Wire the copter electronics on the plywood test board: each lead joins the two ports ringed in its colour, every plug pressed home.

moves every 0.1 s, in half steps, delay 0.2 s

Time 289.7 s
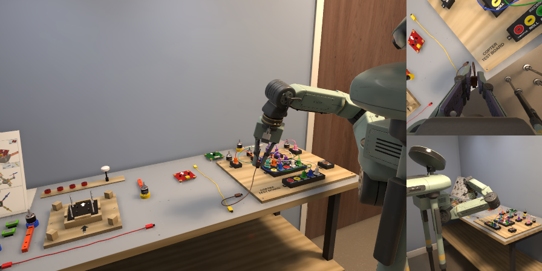C518 R549594472483596524595523477013e647561477

R614504603521456475500e599506429
R610504598519458474500e584504430
R615502601521458471500
R610502598520458473500
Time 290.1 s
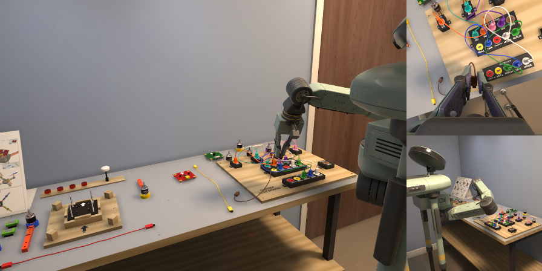C518 R572595493489594533599508510013e667562463

R614506600520458473500
R608512594518468483500
R610520591519480496500
R606532586519494515500
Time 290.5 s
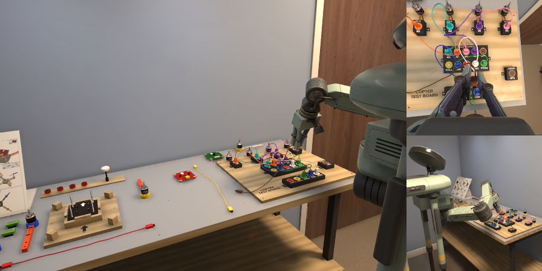C518 R595596513495590543592487538013e679570452

R597542578516504530500
R578554560513508532500
R554560542510508525500
R526554522507504514500
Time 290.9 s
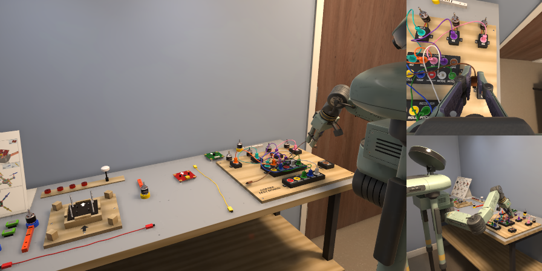C518 R616603529483583553592494540013e689589439

R508540510
R499522502
hold
hold
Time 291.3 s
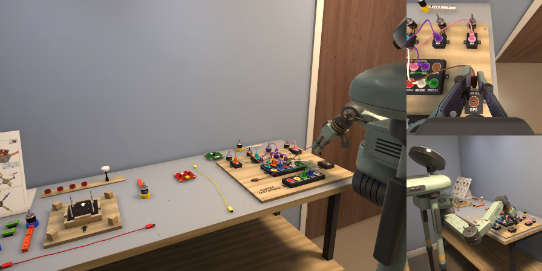C518 R621613534477579557593500538013e690598434

hold
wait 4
R498522499e497524498
R497544501e498534492
R498548499
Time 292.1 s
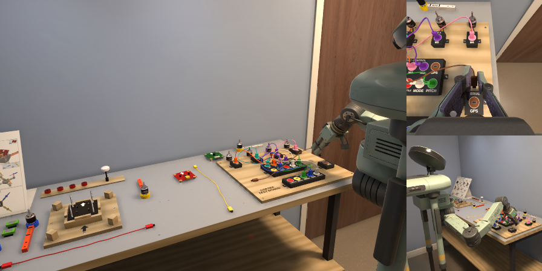C518 R621613534477579557593500537013e689600434

R502530497
R504506493
R504490491
R505482489497500498500
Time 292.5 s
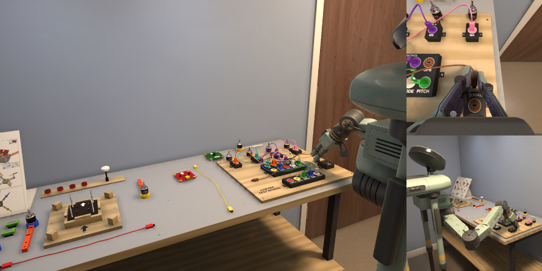C518 R621621533477579557593500537013e689604432

R506482487491500496500
R505490489470500488500
R505496492448500481500
R501502496434500473500
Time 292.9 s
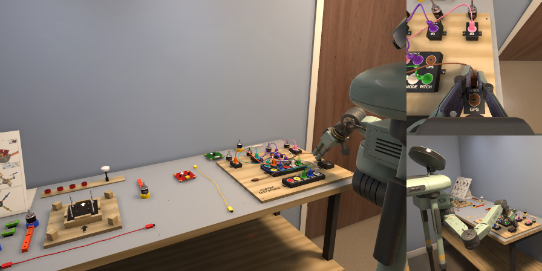C518 R622618531478582553593500537013e689597435

R499504497430500471500
R498504499446500477500e436424587
R500502500465500484500e453440553
R501500498484500492500
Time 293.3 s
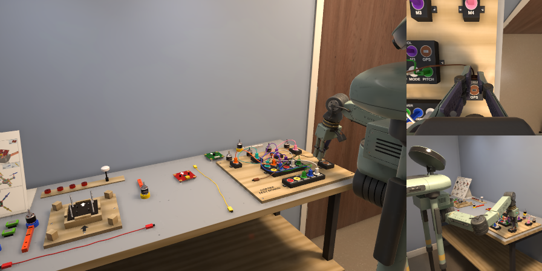C518 R622619530496600507593501538013e678578456

R501496498495500497493
R500488500500500500494
R499478502500500500494
R501476498
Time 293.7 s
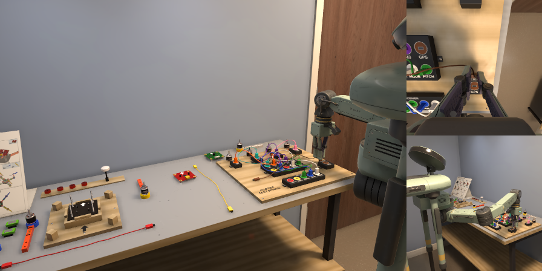C518 R622618530500600500593500537013e675574459

R504482493
R508490484
R509496479
R505498484
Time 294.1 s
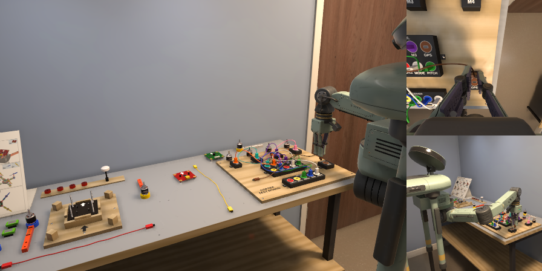C518 R623614529500600500593500537012e675572457

R503500492
R501500496
hold
R501500498
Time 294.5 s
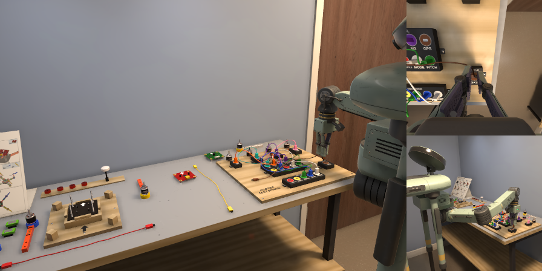C518 R624614526500600500593500537012e677572456

hold
hold
R501500498511500505500
R503500495521500509500
R504500493522500510500
